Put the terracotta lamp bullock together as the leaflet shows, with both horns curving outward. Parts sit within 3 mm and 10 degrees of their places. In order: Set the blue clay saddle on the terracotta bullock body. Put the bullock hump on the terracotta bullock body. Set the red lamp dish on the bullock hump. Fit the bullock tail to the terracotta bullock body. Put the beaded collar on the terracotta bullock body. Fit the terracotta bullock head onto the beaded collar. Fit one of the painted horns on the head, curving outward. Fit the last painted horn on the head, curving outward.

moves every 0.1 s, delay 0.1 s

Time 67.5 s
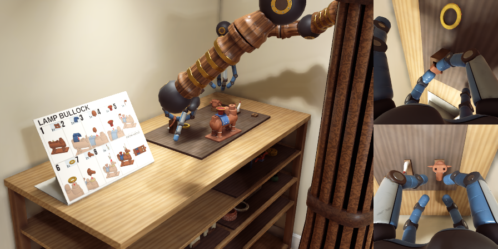C522 R546662790500600500485500599054t500463679i536500679m500536679r464500679e639578741 L487679709457586528590537524011t500516661i619500675m500485661r376500674e491613588

L499494496
L499495497497505498500
L499496499492510496500e487484509
L498496500490512494500
L498497500489513494500
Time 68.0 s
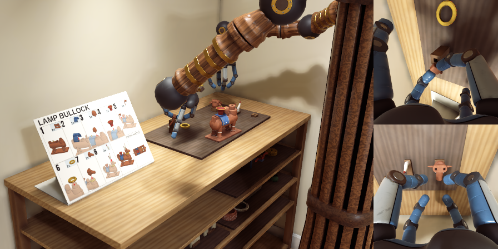C522 R546662790500600500485500599054t500463679i536500679m500536679r464500679e638578741 L487677708465590524594534510011t500516661i616500677m500485661r376500674e487608590

L498497500490513494500
L499497500490513493500
L499497500490513493500
L499498501490513494500e494481520
L499498501490513494500
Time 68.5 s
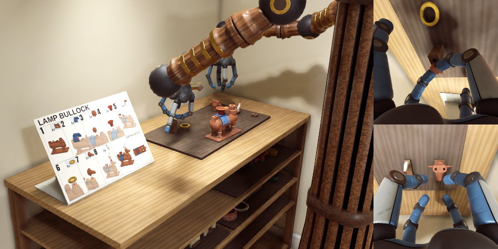C522 R546662790500600500485500599054t500463679i536500679m500536679r464500679e639578741 L487677709478597514596524483011t500516661i616500677m500485661r376500674e483602595

L498498501489513494500
L499499501489513494500
L499499501490512494500
L499500501490512494500
L498499501490513494500
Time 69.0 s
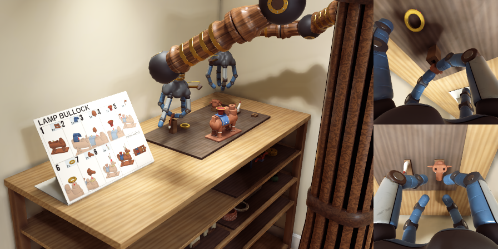C522 R546662790500600500485500599054t500463679i536500679m500536679r464500679e639578741 L486677709491600498590508457011t500516661i616500677m500485661r376500674e482593606

L499500501490513494500
L499500501490512494500
L500499501493508496500
hold
L500499498
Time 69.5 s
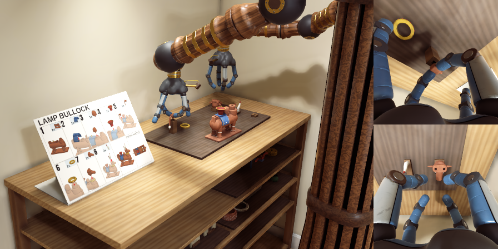C522 R546662790500600500485500599054t500463679i536500679m500536679r464500679e639578741 L486677710498599483579491440011t500516661i616500677m500485661r376500674e487587619

hold
hold
L500499498
L500500498
L500502498e502497507
L499504499
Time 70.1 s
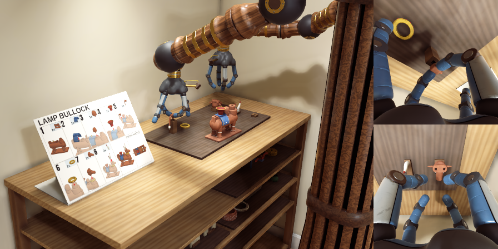C522 R546662790500600500485500599054t500463679i536500679m500536679r464500679e639578741 L486677710498599483579491440011t500516661i616500677m500485661r376500674e487586619

L499504499500499500500
L500505498
L500505498
L500504498
hold
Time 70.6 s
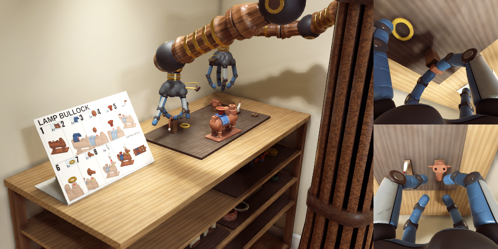C522 R546662790500600500485500599054t500463679i536500679m500536679r464500679e639578741 L486680710498598483580491441011t500516661i616500677m500485661r376500674e488587620

hold
hold
Lt500498499m500503499r497500498
Lt500499500m500501500r499500500
Lt500501500m500499500
Lt500502499m500498499
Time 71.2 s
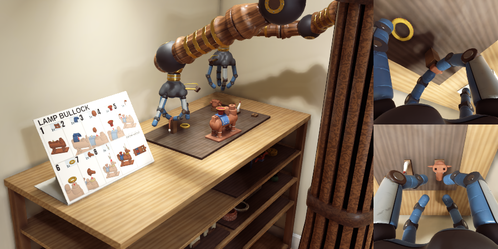C522 R546662790500600500485500599054t500463679i536500679m500536679r464500679e639578741 L486681710498599483580491441012t500516662i616500677m500485662r376500675e488587620

Lt500502499m500498499r500500501
Lt500503500m500497500r502500501
Lt500506501i512500494m500493501r491500494
Li520500489r491500494
Lt500504501i520500488m500495501r482500488
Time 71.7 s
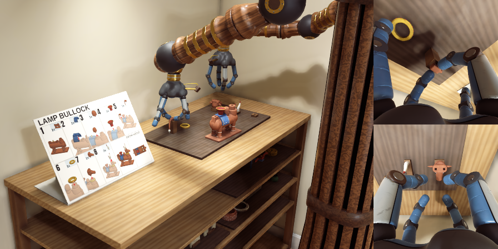C522 R546662790500600500485500599054t500463679i536500679m500536679r464500679e639578741 L486681710498599483580491441021t500521662i619500676m500481662r377500675e488587620

Li516500489r489500492
Li511500491
Li507500494r490500492
L500499498501500500500i503500497
L500499498504500498500i505500496r491500492
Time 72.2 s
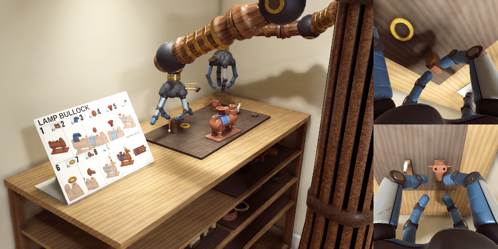C522 R546662790500600500485500599054t500463679i536500679m500536679r464500679e639578741 L486681710498599483580491441029t500525663i642500661m500476663r362500665e488587620

L500499498507500496500r495500496
L500499497511500494500i503500497r496500496
L500499497514500493500r498500498
L500499497516499492500
L501499497516499492500e494517466
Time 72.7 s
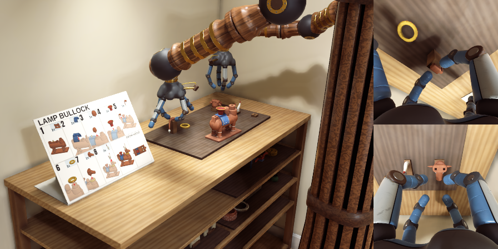C522 R546662790500600500485500599054t500463679i536500679m500536679r464500679e639578741 L486681710506600498579494439029t500525663i646500658m500476663r354500658e483592608

L500499497515499492500
L500499498514500493500
L501499498512500494500
L500499499508499496500
L500499499
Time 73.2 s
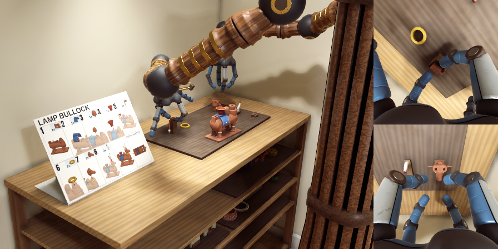C522 R546662790500600500486500599054t500463679i536500679m500536679r464500679e639578741 L487680711519595524580499439030t500525663i646500657m500476663r354500658e482602590

hold
hold
L501501498t500499500m500502500
L501502498t500493500m500507500
Lt500491500m500508500
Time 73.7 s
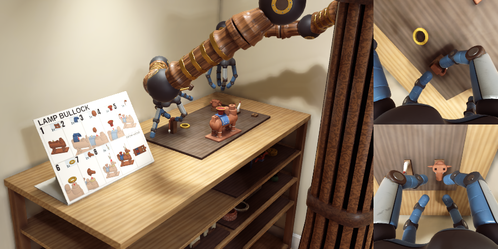C522 R546662790500600500485500599054t500463679i536500679m500536679r464500679e639578741 L487680711520594527580500440029t500524663i646500657m500476663r354500658e482604588

Lt500498499i498500502m500503498r502500501
Lt500498497i493500506m500506495r507500506
Lt500497496i492500506m500508494r508500506
Li492500506r508500506
L500498498501500500500t500496498i492500506r508500506
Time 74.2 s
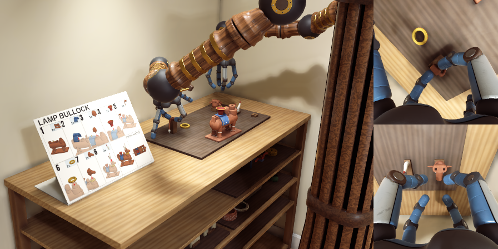C522 R546662790500600500485500599054t500463679i536500679m500536679r464500679e639578741 L487681711520594527580500440021t500520662i640500662m500480663r360500662e483604588

Li492500505r508500505
Li492500505r508500505
L500497499i492500505r508500505
L500495499i492500505r508500505
L501492499i491500505m500508495r508500505
